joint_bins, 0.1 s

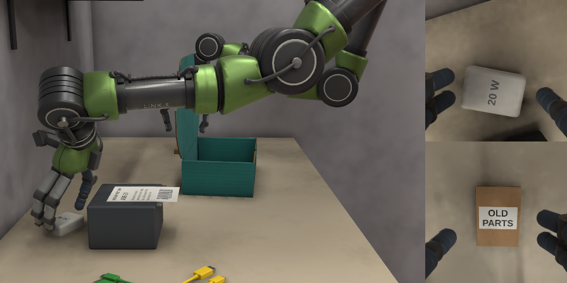R joints 6 11 101 2 -72 165, 597 -289 72, 1 -14 -99, -99 -12 0, 76, tips 0 -47 146, 12 46 146, -12 46 147. L joints 15 41 46 42 -96 53, 724 294 35, 30 -9 -95, -28 -96 0, 76, tips 0 47 146, 12 -47 147, -12 -46 147. Torso joints 618. Base. Camera 381 1118 363, 10 -97 -23, -100 -10 0

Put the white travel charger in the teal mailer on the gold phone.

128 128 128 128 128 128 154 128 128 128 128 128 128 128 128 128 128 129 125 128 130 127 141 128 125 128 128 130 128 128 131 128 128 128 128 128
